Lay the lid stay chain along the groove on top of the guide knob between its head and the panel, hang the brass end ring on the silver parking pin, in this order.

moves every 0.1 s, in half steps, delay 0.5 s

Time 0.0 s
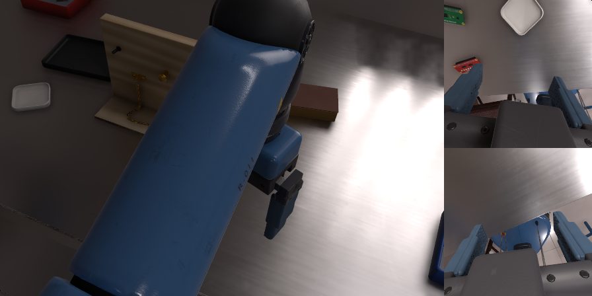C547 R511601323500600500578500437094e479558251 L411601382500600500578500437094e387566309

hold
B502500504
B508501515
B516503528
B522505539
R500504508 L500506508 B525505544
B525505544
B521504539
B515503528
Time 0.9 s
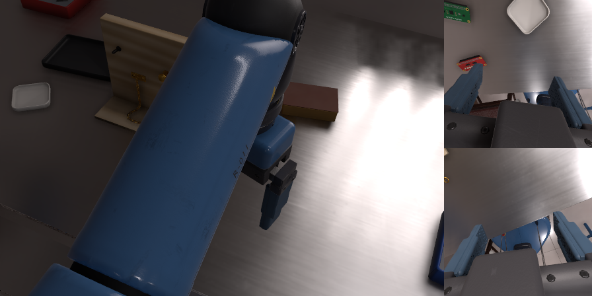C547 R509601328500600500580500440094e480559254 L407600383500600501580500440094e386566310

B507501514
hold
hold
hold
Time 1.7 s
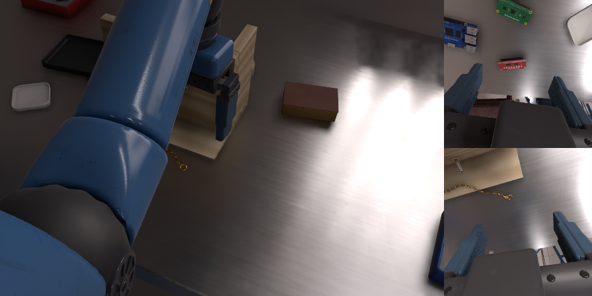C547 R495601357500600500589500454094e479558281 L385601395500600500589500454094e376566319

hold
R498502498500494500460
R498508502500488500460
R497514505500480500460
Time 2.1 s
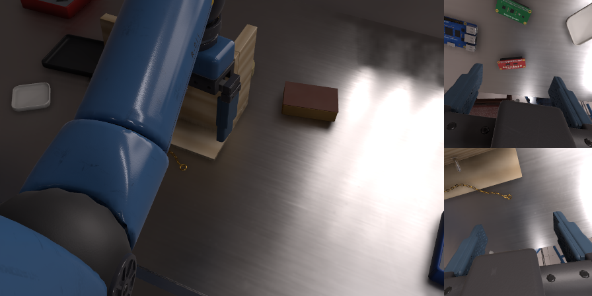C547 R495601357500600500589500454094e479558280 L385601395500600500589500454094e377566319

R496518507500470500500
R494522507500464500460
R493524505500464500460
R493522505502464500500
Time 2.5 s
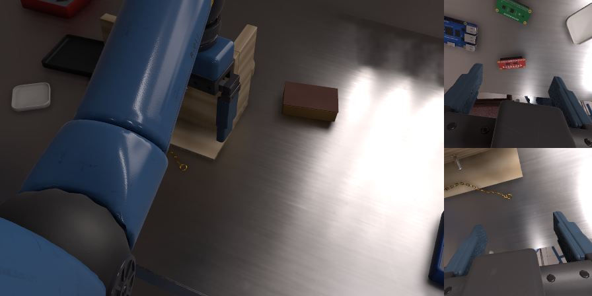C547 R495602357500600500590500457094e479558280 L385601395500600500589500454094e377566319

R495524505502464500500
R495528505500464500500
R495532505500464500500
R495542505500466500500
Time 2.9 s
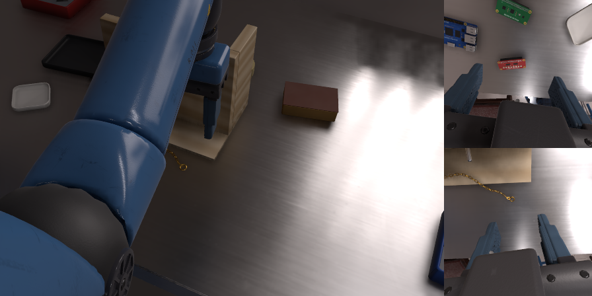C547 R494606358500600499598500478054e478558281 L385601395500600500589500454094e377566319

R495550505500470500500
R497544504502478500500
R498532502502486500500
R500516500
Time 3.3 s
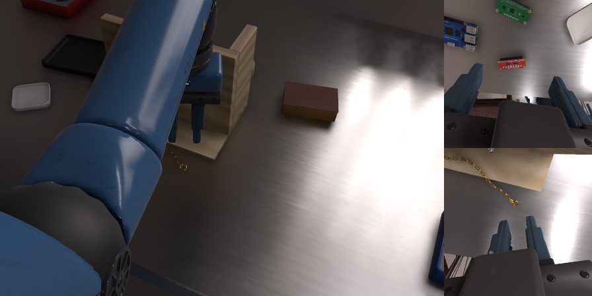C547 R493612360500600500600500506024e478558281 L385601395500600500589500454094e377566319

hold
hold
hold
R498506498
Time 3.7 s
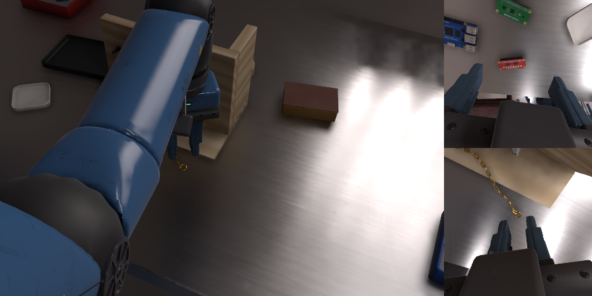C547 R492622361499600500596501526024e477557282 L385601395500600500589500454094e377566319

R498512498
R500522500
R500528500
R500526498
R500518500
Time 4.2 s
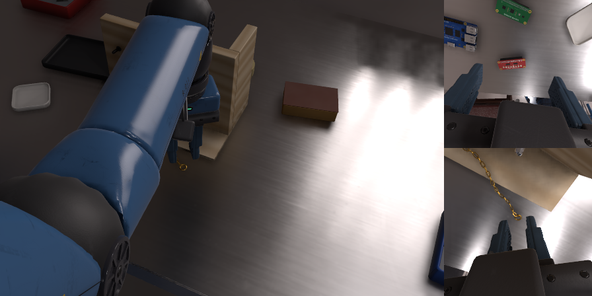C547 R492624361499600500596501528024e478557282 L385601395500600500589500454094e377566319

R500510500
R500504500
R500502500
hold
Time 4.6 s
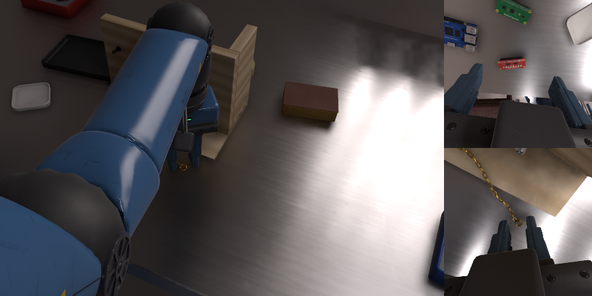C547 R492629360499600500596501528024e478557283 L385601395500600500589500454094e377566319

hold
R500500500500500500495
hold
hold
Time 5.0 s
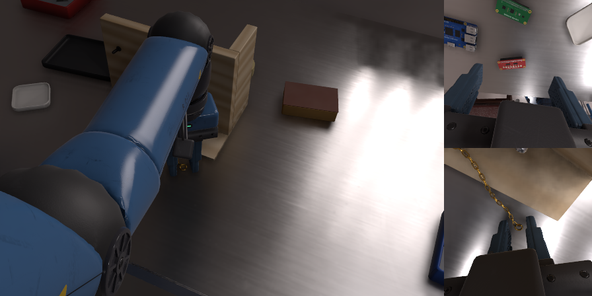C547 R492631360499600500596501528024e478557283 L385601395500600500589500454094e377566319

hold
R500500500500500500495
hold
R500500500500500500496
hold
R500500500500500500497
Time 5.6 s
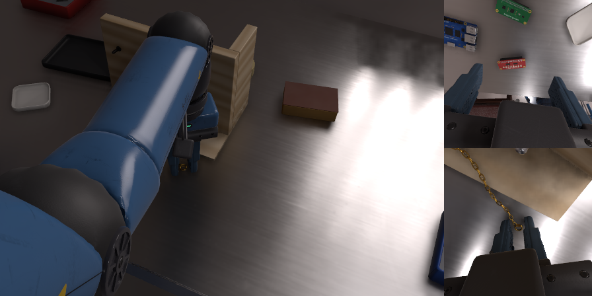C547 R492631360499600500596500527019e478556283 L385601395500600500589500454094e377566319

hold
hold
hold
R500490500
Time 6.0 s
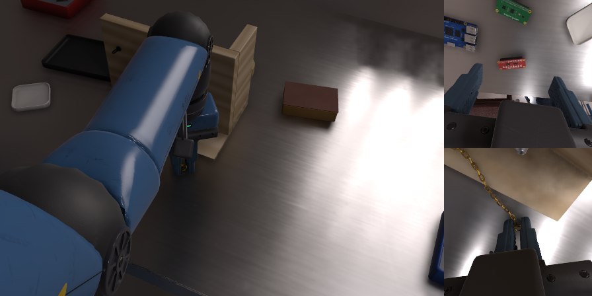C547 R492631360500600500596500527011e478556283 L385601395500600500589500454094e377566319

R500482500502500498500
R500482500513500497500
R498482500526500493500
R498474498529500486500
R498466500529500479500
R497466504526500473500
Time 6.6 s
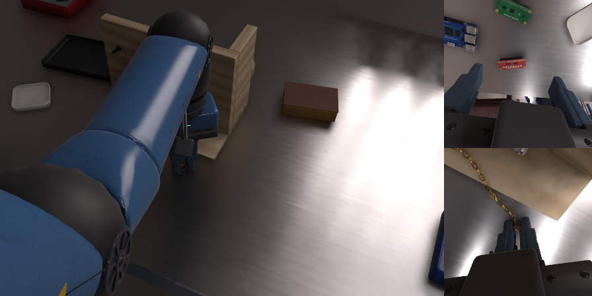C547 R492630361500600500596500527011e478556283 L385601395500600500589500454094e377566319

R496472507522502470500
R494476511521502469500
R491478513519500467500
R491480514519498467500
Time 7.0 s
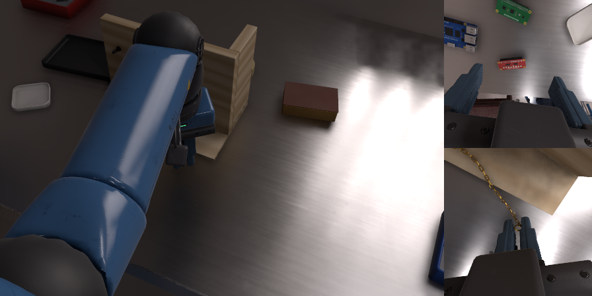C547 R492626361506599515596490527011e475564273 L385601395500600500589500454094e377566319

R489480516519496469500
R489480516519496469500
R486482518519494467500
R486482520517492467500
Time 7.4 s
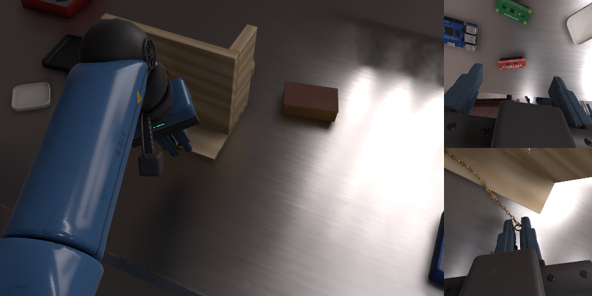C547 R491619362527591533591465522011e470568263 L385601395500600500589500454094e377566319

R486482520517490469500
R486482520517488469500
R486482520517488469500
R486482520518486471500
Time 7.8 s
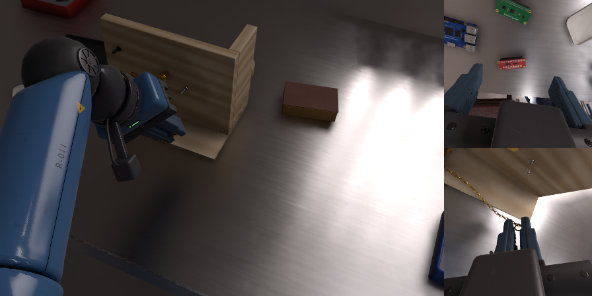C547 R489615365544578544581444518011e466570259 L385601395500600500589500454094e377566319

R486482520516484471500
R485484522514482470500
R483482523516480473500
R483480521516480473500
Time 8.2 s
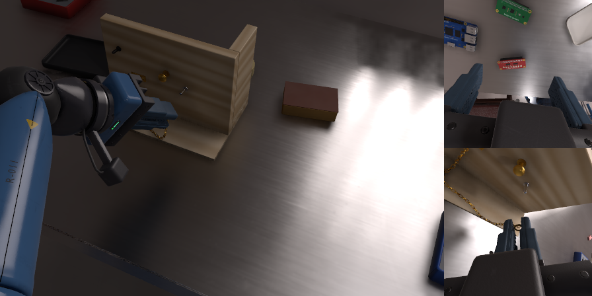C547 R486611370559556558561422514011e463571257 L385601395500600500589500454094e377566319

R483480521514478472500
R483480523511476474500
R485480523511476476500
R485480523509476475500
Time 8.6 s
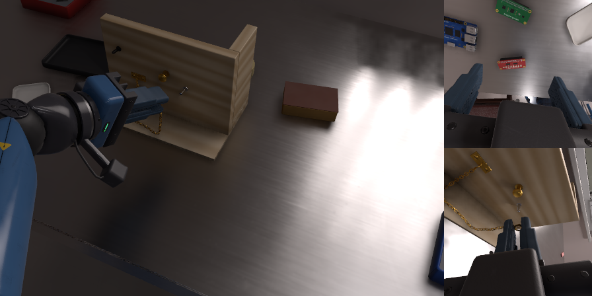C547 R482607375562534571540409509011e462571256 L385601395500600500589500454094e377566319

R485480522507478477500
R489484516506484483500
R492490509504488489500
R495496503
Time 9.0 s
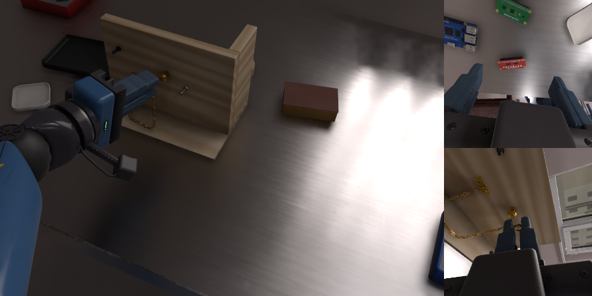C547 R479603380554514583519402504011e462571256 L385601395500600500589500454094e377566319

hold
R500498500
hold
hold
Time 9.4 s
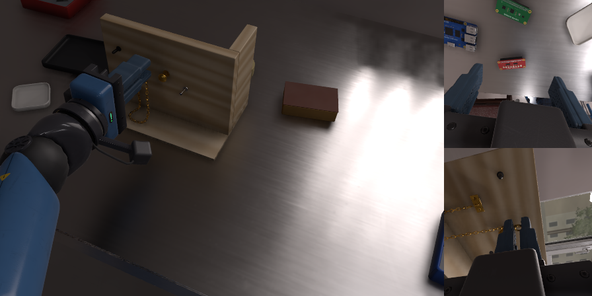C547 R475599385541502591502400501011e463571257 L385601395500600500589500454094e377566319

hold
R501500504
R504500509
R509500514
R515502517
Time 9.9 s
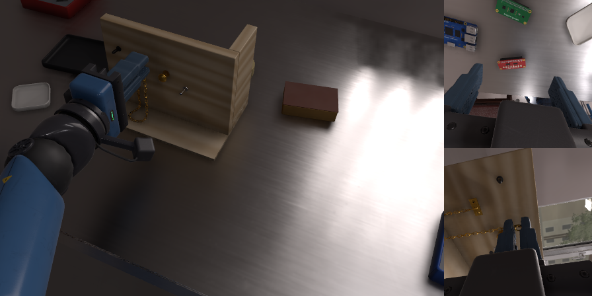C547 R475598385539500592500400500011e463571257 L385601395500600500589500454094e377566319

R522502513
R528500502
R531500490
R531500486
R531502486
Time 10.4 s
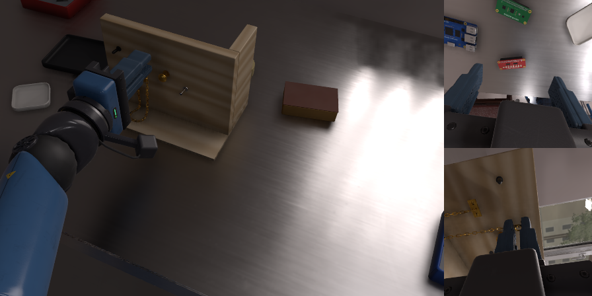C547 R476599387539500592500400500011e463570259 L385601395500600500589500454094e377566319

R531508486
R527514487
R523518486
R513522484
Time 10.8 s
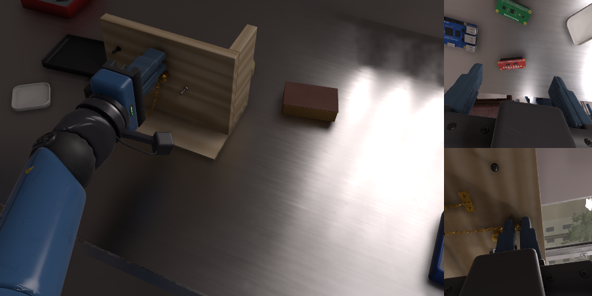C547 R482599388539500592500400500011e465570259 L385601395500600500589500454094e377566319

R504522482
R497522483
R495524487
R495526493
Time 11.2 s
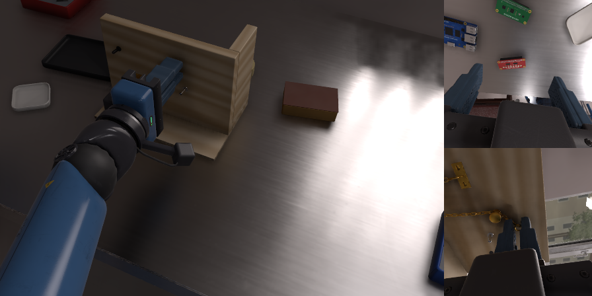C547 R488601385539500592500400500011e467571257 L385601395500600500589500454094e377566319

R496522499
R498516502
R500508502
R500504500
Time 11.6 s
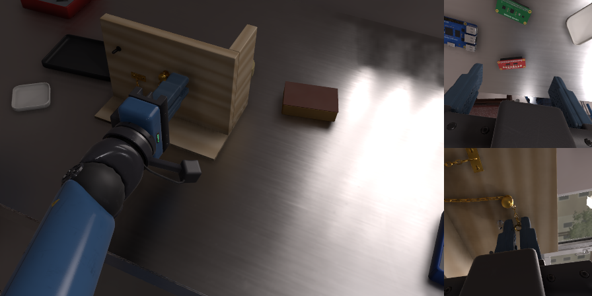C547 R490605382539500592500400500011e467571255 L385601395500600500589500454094e377566319

hold
hold
R500500500
R500500502
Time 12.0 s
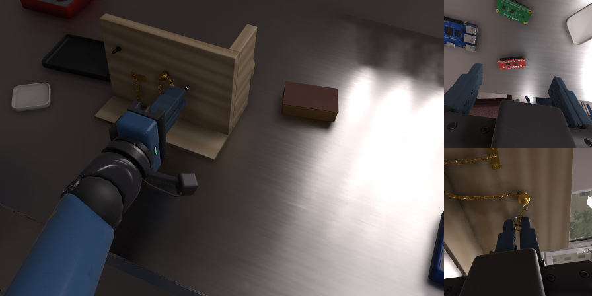C547 R489610381539500592500400500011e467571257 L385601395500600500589500454094e377566319

R501500506
R502500509
R504500511
R506500511
R506502511
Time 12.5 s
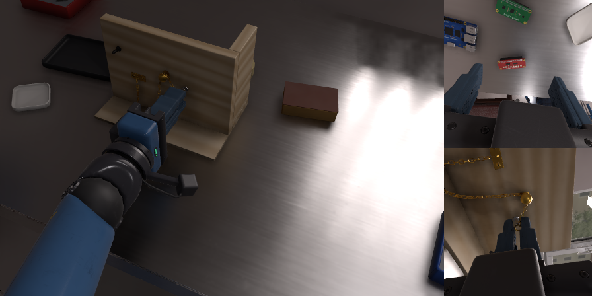C547 R489611381539500592500400500011e467571258 L385601395500600500589500454094e377566319

R504502509
R503500507
R503500505
hold
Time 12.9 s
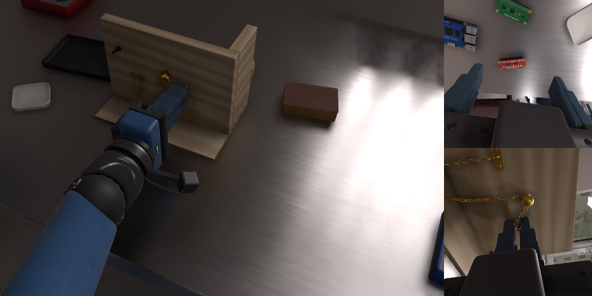C547 R490611383539500592500400500011e467570260 L385601395500600500589500454094e377566319

hold
hold
R500500500500500500511
hold
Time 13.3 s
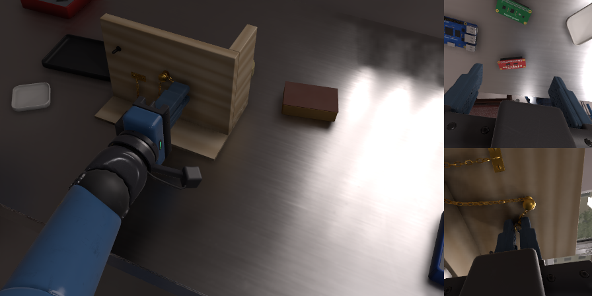C547 R490611385539500592500400499011e468568263 L385601395500600500589500454094e377566319

hold
hold
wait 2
R498498498
R497498493
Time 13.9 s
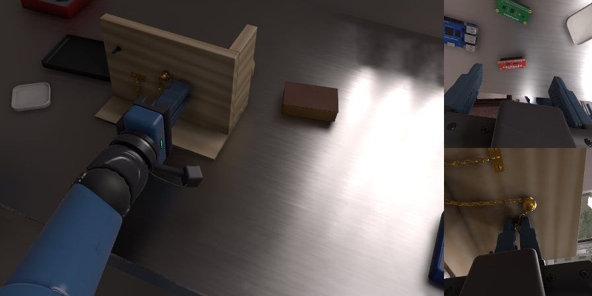C547 R491612385539500592500400500011e468568264 L385601395500600500589500454094e377566319

R495500487
R492500478
R486496467
R481490453
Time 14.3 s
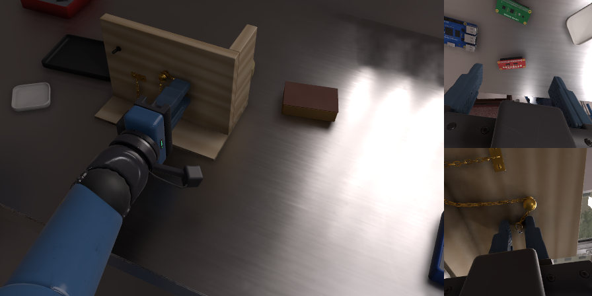C547 R491612385539500592500400500022e468568264 L385601395500600500589500454094e377566319

R476486446
R477484444
R481486453500500500500
R486492469
